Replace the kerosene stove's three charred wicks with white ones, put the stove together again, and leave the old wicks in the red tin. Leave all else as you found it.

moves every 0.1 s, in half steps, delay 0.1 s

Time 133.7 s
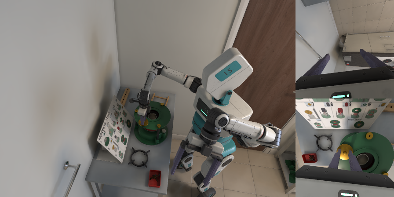C546 R504798475500600501529500596032e526731546 L548701330469583453595524480128e635681368

R500500500
hold
hold
hold
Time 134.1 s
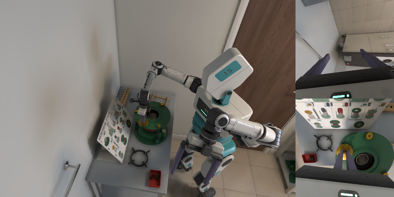C546 R504798475500600501529500596013e526731546 L548701330469583453595524480128e635681368

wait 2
R502490502
R505480505
R514476516
R526478532
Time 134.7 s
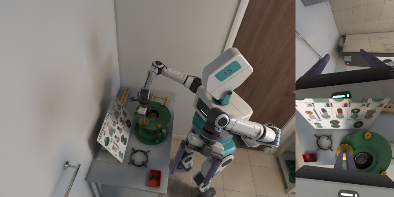C546 R504795476500600501529500596012e526730547 L548701330469583453595524480128e635681368

R541486551
R553496565e536506568
R554502569500500498500e542510571
R549508562e539514561
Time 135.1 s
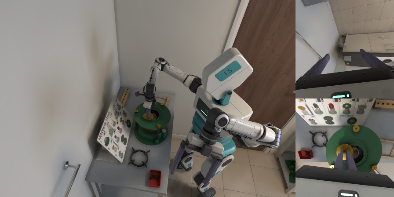C546 R514793487499600500529500596012e532730558 L548701330469583453595524480128e635681368

R534526544
R521542523
R509544509
R502538502
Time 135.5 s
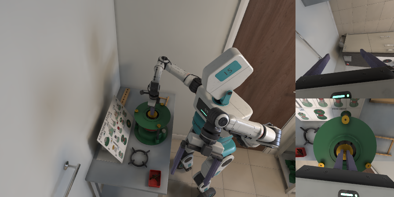C546 R521799495500600500529500596012e538734568 L548701330469583453595524480128e635681368

R500530500
R500522500
R500512500
hold
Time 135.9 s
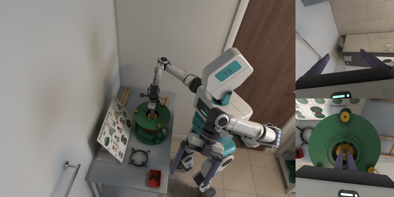C546 R521805496500600500529499596012e538737568 L548701330469583453595524480128e635681368

R500500500
hold
hold
R500500500500500500520
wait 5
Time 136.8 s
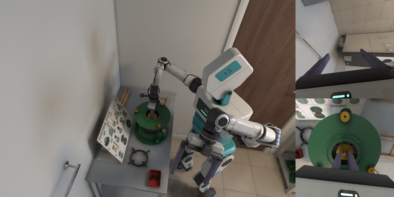C546 R521806496500600500529500596031e538737568 L548701330469583453595524480128e635681368

hold
hold
R500490500
R500478498
R497472491500502500500
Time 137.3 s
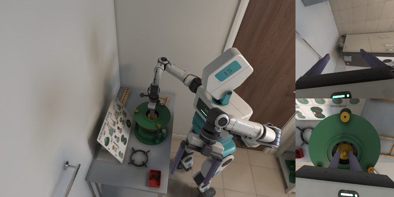C546 R521804496500600500529500596032e538737568 L548701330469583453595524480128e635681368

R497470477500504500497
R491468450500510500500
R487468423500516500500
R484476405500518500500e453466412
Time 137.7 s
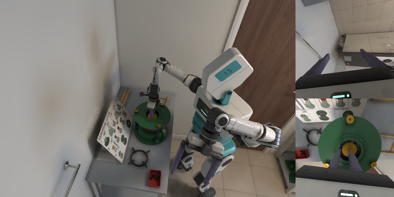C546 R519797488500600501534499594032e535733563 L548701330469583453595524480128e635681368

R484484394498516500500e458468405
R484490392498516500500e464474402
R484496394498514502500
R482500402500514502500
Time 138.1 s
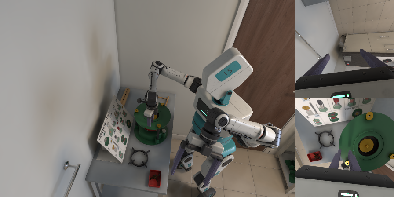C546 R516794465501600501546499589029e525727542 L548701330469583453595524480128e635681368

R483504409500516500500
R486514407498520500500
R484526403498522502500
R484544407498526502500e500514409
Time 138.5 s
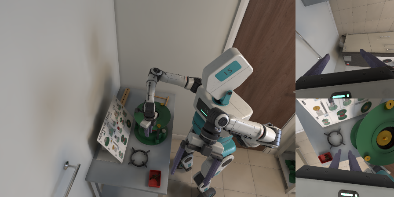C546 R512796444501600501557499582029e521726521 L548701330469583453595524480128e635681368

R485560413498528502500
R487576427498526502500
R489590442498524502500
R490598458500522502500
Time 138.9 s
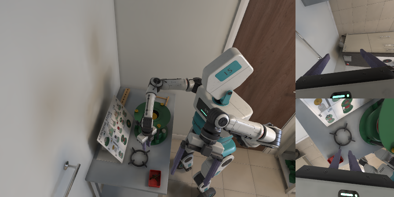C546 R510810426501600500572499569029e522732501 L548701330469583453595524480128e635681368

R492604471500520502500e508554463
R495602481498514502500e506548473
R498592490498508502500
R499568496
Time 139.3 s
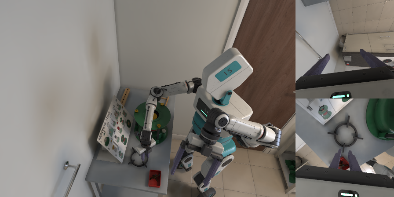C546 R508831420501600500580499560029e523744492 L548701330469583453595524480128e635681368

R498544500
R498520500
hold
R500500500
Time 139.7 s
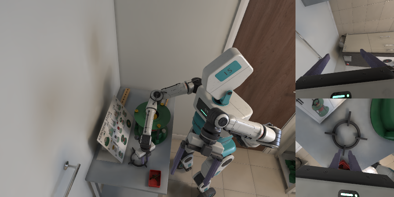C546 R508840420500600500581500559029e524750490 L548701330469583453595524480128e635681368

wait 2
R498508502
R496518501
R496532501
R496540501502502498500
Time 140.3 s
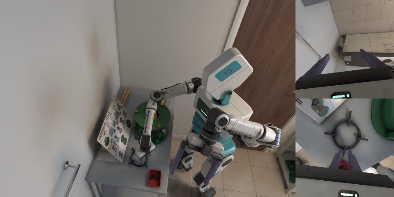C546 R508842420500600500581500559029e524751490 L548701330469583453595524480128e635681368

R498536502
R500524502500500500500
R500512500
hold
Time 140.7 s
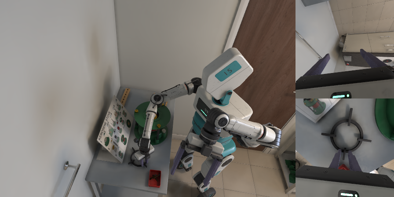C546 R507849420501600501581499558029e526756488 L548701330469583453595524480128e635681368

hold
R500498500500500500471
hold
hold
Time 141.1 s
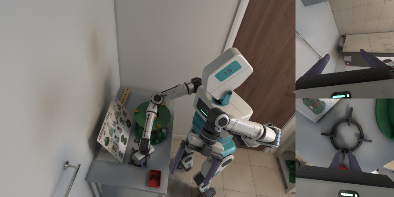C546 R507849420501600500581499559029e526756488 L548701330469583453595524480128e635681368

hold
hold
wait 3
R500488500
R500470500e495476503
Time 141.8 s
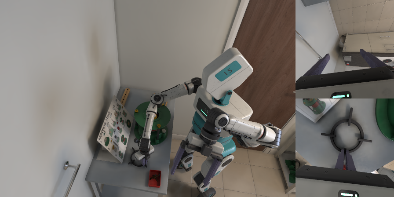C546 R507849420501600500581499559008e526756488 L548701330469583453595524480128e635681368

R498440500
R498414500502500502500
R500398502
R503394507e493440517
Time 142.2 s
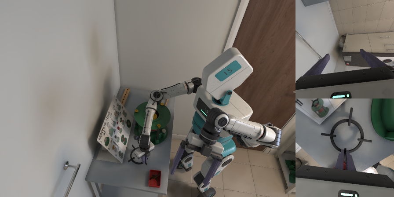C546 R507838420501600500581500558008e524749490 L548701330469583453595524480128e635681368

R506394513e494440523
R509394520e496442530
R511398532e496442540
R516406545e497444550
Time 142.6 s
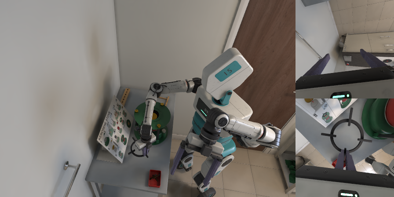C546 R508815423500600500581500558008e522736496 L548701330469583453595524480128e635681368

R520416558e497452560
R524424568e499458573
R528438581e502464583
R531452590e505472590
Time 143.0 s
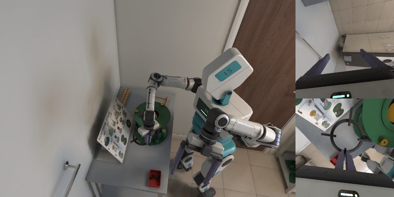C546 R512797435500600499581500558008e522726510 L548701330469583453595524480128e635681368

R534466594e508482592
R536478598e512492595
R535488600e517500600
R535494600e522508596
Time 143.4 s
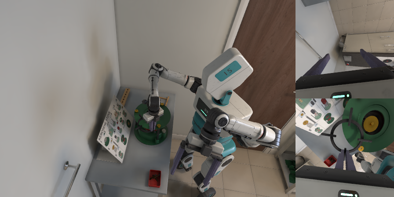C546 R520789455500600499581500558008e523722530 L548701330469583453595524480128e635681368

R534500598e526514593
R531504590e530518585
R526516571e526518567
R519526551e519518545
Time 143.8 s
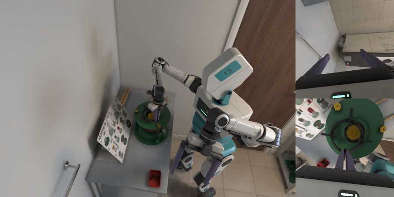C546 R527788476500600499581501558008e529725551 L548701330469583453595524480128e635681368

R510528528e509516524
R504526511e501510506
R500514502
R500504500
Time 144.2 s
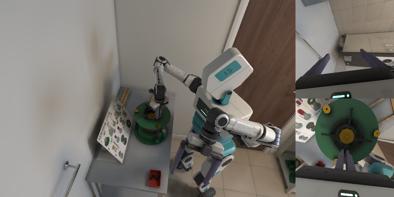C546 R530794483501600500581500559008e532728558 L548701330469583453595524480128e635681368

hold
hold
hold
R500496500502500502500
hold
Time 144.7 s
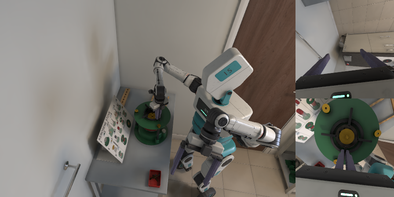C546 R530795483501600500581500558008e532729558 L548701330469583453595524480128e635681368

hold
R500498500
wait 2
R500500502
R500502502
R500506500
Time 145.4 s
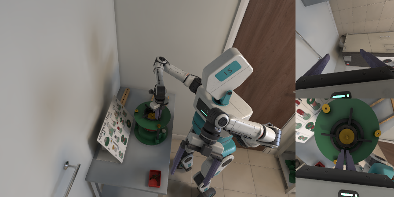C546 R530795483500600500581500558008e532729558 L548701330469583453595524480128e635681368

R498506500
hold
hold
R500498500
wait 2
R500500502500500500522
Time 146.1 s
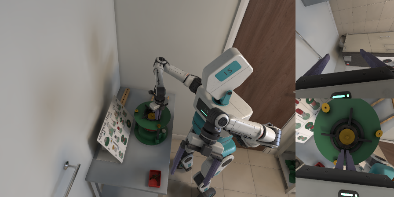C546 R529797483500600500581500558008e532729558 L548701330469583453595524480128e635681368

hold
hold
hold
hold
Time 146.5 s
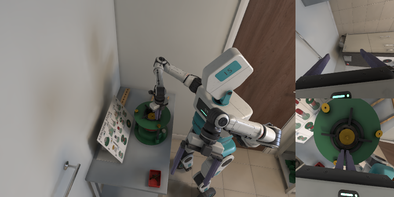C546 R529797483500600500581500558016e532729558 L548701330469583453595524480128e635681368

hold
hold
hold
R502488500
R502472500
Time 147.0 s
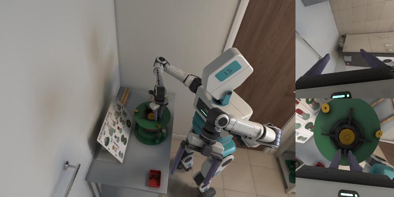C546 R529797483500600500581500558030e532729558 L548701330469583453595524480128e635681368

R502452502
R505438509500498500540
R512444528
R523460550
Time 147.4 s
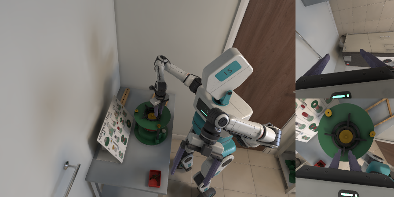C546 R530786485500600500581500559030e533727559 L548701330469583453595524480128e635681368

R531476573
R537488589
R541494593
R543494593
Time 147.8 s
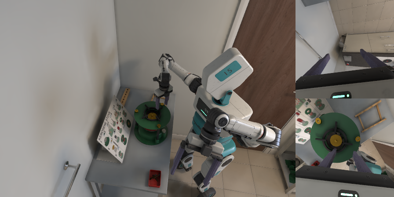C546 R537781501499600499581501559070e543731572 L548701330469583453595524480128e635681368

R539494589
R534494580
R526496558
R515498537
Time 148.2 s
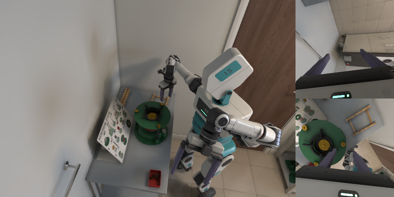C546 R545779519499600499581501559070e559742586 L548701330469583453595524480128e635681368

R508500517
hold
hold
hold
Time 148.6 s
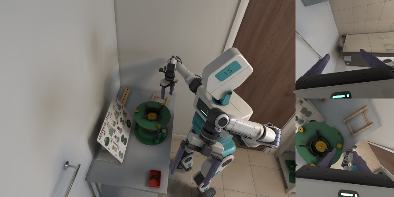C546 R547779522500600500581500559070e563745588 L548701330469583453595524480128e635681368

hold
hold
hold
hold
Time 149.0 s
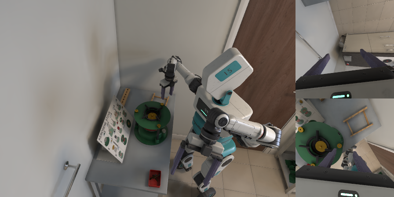C546 R547779522500600500581500559070e563745588 L548701330469583453595524480128e635681368

hold
hold
hold
hold
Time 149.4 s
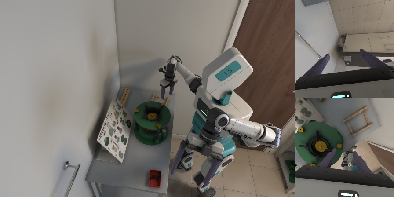C546 R547779522500600500581500559070e563745588 L548701330469583453595524480128e635681368

done
